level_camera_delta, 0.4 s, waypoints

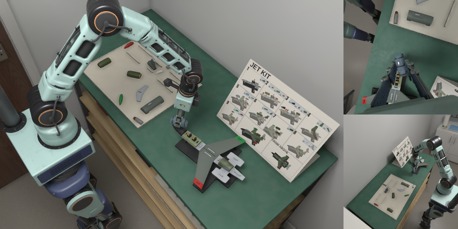R 35 1070 784, -13 99 4, 29 0 96, 30. Base. Camera 1203, 0 80 60, 100 0 0

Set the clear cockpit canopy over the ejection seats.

R549504452500549500497
